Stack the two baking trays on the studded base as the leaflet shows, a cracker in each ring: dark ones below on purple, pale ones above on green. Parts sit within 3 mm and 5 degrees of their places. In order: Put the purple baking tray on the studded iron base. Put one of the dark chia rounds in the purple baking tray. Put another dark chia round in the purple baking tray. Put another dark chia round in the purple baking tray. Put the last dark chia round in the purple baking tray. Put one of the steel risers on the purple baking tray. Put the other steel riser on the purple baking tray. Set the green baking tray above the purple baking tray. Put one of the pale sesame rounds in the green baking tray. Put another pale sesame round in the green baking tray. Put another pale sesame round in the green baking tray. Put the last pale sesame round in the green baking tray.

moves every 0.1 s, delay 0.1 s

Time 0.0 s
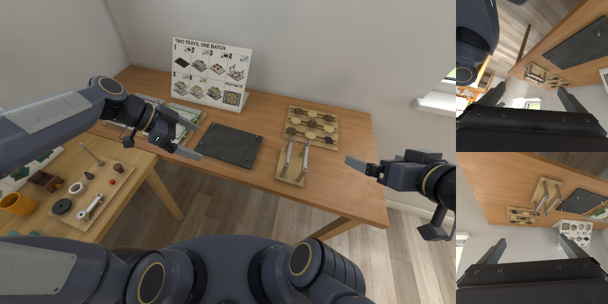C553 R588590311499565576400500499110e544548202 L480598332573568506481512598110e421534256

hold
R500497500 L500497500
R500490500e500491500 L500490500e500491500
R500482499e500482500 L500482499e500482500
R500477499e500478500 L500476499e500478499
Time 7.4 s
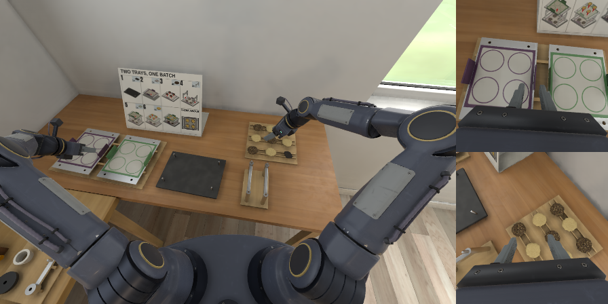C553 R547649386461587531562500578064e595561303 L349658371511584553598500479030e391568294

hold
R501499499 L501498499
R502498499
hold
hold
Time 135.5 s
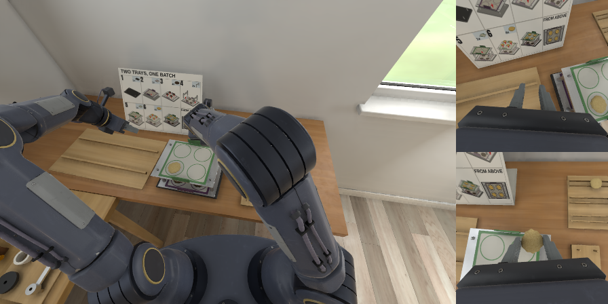C553 R477638367502589546600500497046e508546281 L405634378525587543586500449028e412547287

R450507496500497500500
R454513497500498501500
R460518497500498501500
R473521498
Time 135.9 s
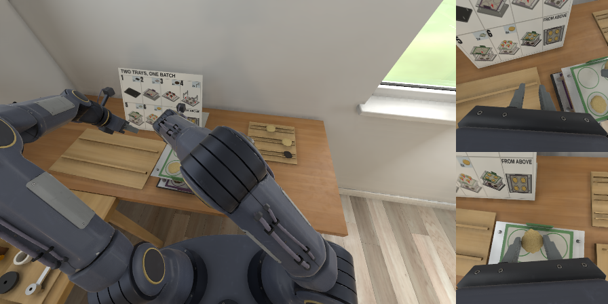C553 R456644366500589546600500500046e497556282 L405634378525587543586500449028e412547287

R487521499
R496513499
R500503499
hold
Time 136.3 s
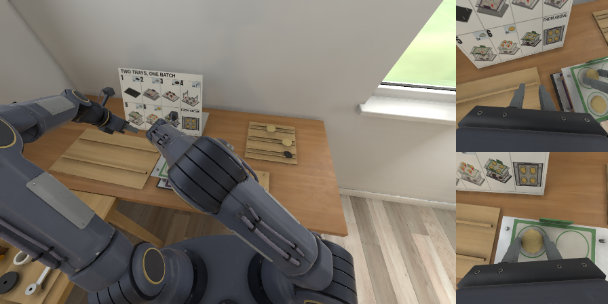C553 R452650366500589546600500500046e493560283 L405634378526587543586500449028e412547286

hold
hold
R501502499
R501505499
R501505499
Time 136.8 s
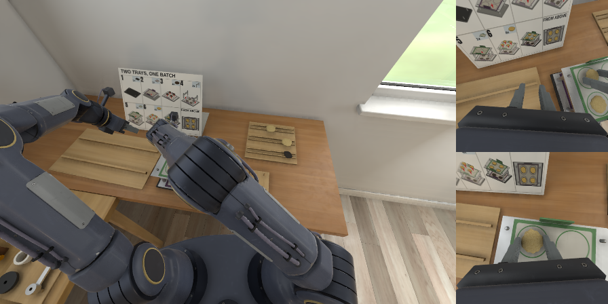C553 R452651366500589546600500501046e493560284 L405634378526587543586500449028e412547287

R501502499
hold
hold
R501499499500500500518
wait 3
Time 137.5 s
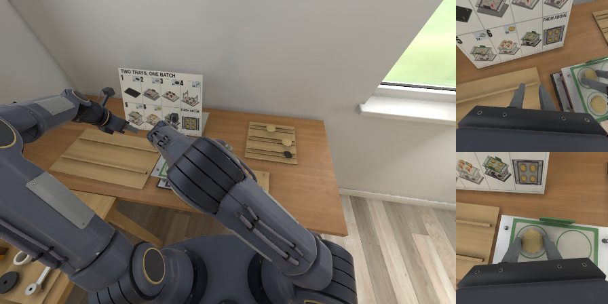C553 R452652366500589546600500500046e493560284 L405634378526587543586500449028e412547287

hold
hold
hold
hold
R506487495
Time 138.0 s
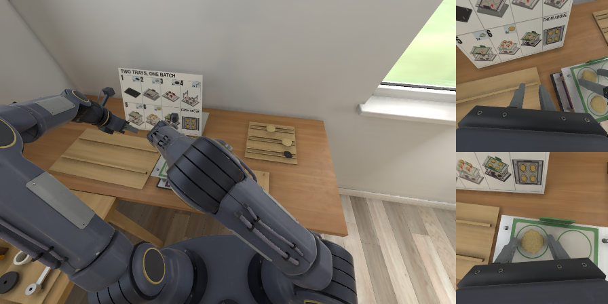C553 R452652366500589546600500501064e493560284 L405634378526587543586500449028e412547287

R514475493
R528473501501501500500
R541479512
R548485519501502500500
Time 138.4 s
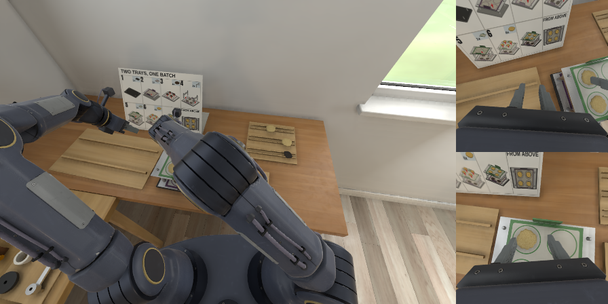C553 R461643366500589547600500500064e501552282 L405634378526587543586500449028e412547287

R549489522501502500500
R549492523501502500500
R549494524501502500500
R548495526501502500500
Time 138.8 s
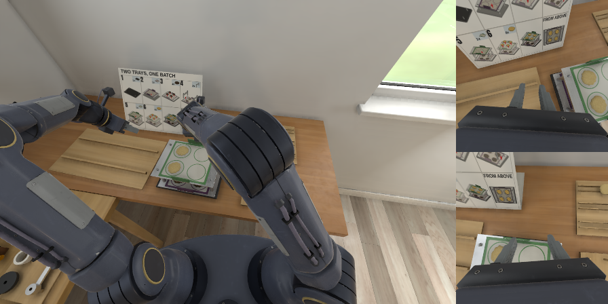C553 R482639376501588548600500497064e512547288 L405634378526587543586500449028e412547287

R547497525501503499500
R548498526
R548498526501502500500
R547499526501503500500
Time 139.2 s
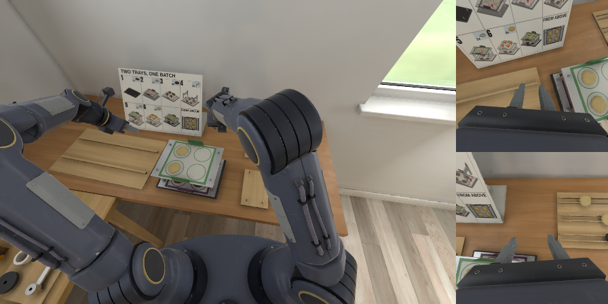C553 R502638388503587548600500494064e522546296 L405634378526587543586500449028e412547286

R548501526501503500500
R546502526501502500500
R547504526501502500500
R547507526501502500500
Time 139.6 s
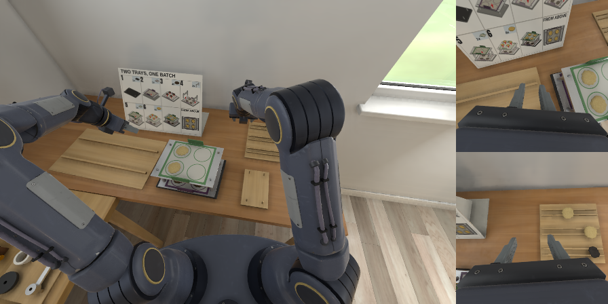C553 R523639400505587549600500490064e533549305 L405634378526587543586500449028e411547286

R546509525501502500500
R545513524501502500500
R544517523501502500500
R542523523502503500500
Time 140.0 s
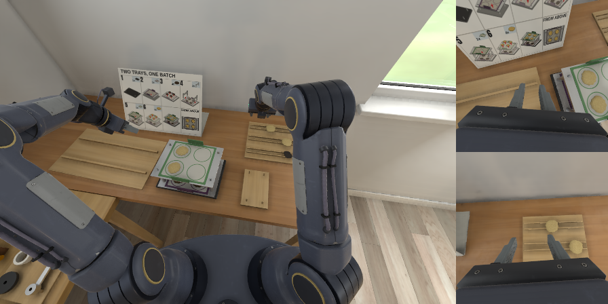C553 R542644411507587550599500487064e543556315 L405634378526587543586500449028e411547286

R537530521
R530537516501502500500
R522540511
R511535505
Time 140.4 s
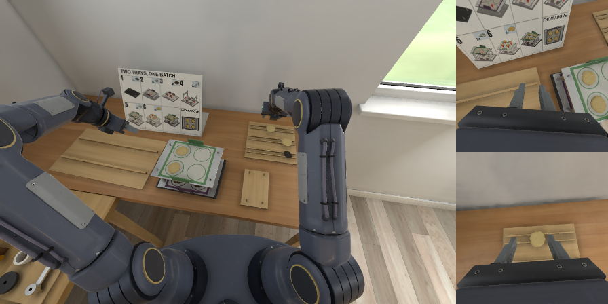C553 R557658420509586550599500484064e550567324 L405634378525587543586500449028e411547286

R505528501
R501514500
hold
R500499499
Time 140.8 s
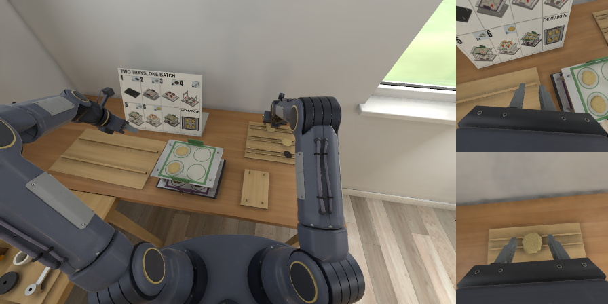C553 R559668421509586551599500484064e550572327 L405634378525587543586500449028e411547286

hold
hold
R500508500
R500516502
R500517501
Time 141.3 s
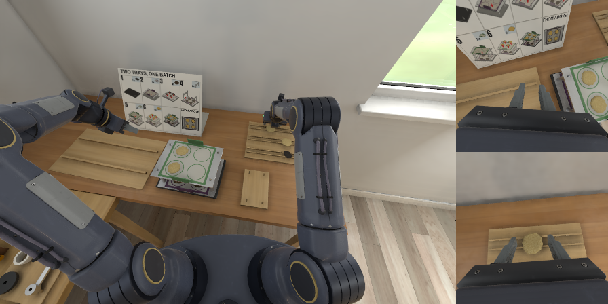C553 R559670421509586551599500484064e550573328 L405634378526587543586500449028e411547286

R501514500
R501507499
hold
hold
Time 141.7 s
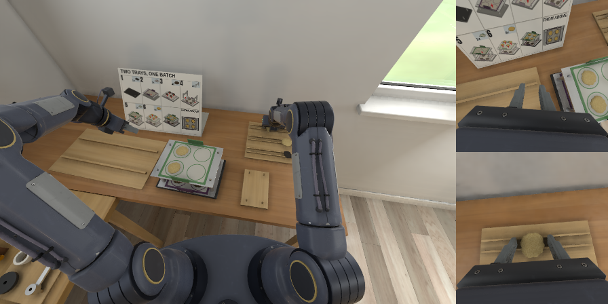C553 R559676422509586551599500484064e550577330 L405634378525587543586500449028e411547286

hold
R500499499500501500497
R501499499500501500496
hold
R501500499
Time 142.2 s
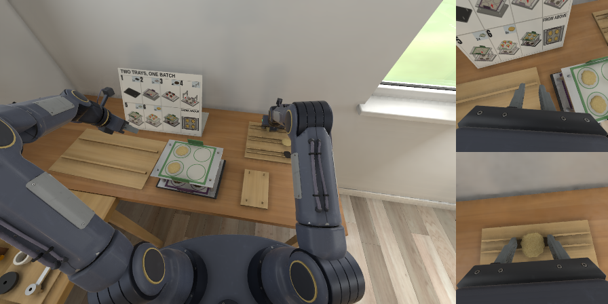C553 R559676422509586551599500483064e550577330 L405634378526587543586500449028e411547286

hold
R500499499501500500497
R500499499
R500499499500500500497
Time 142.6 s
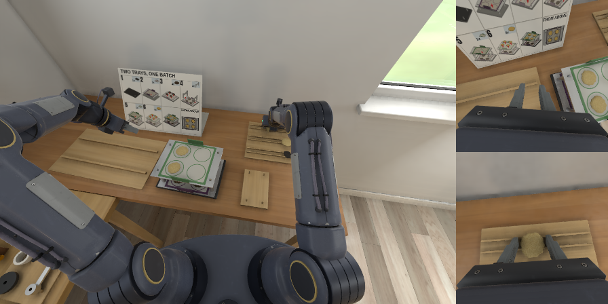C553 R559676422509586551599500483057e549577330 L405634378525587543586500449028e411547286

hold
R501499499500500501497
hold
R501499499500500500497
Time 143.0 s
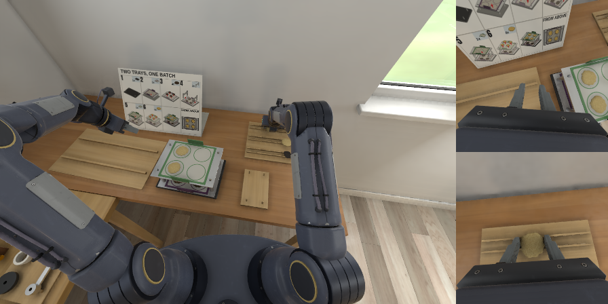C553 R559676422509586551599500483051e550577330 L405634378526587543586500449028e411547286

hold
hold
hold
hold
R501500499500500500497
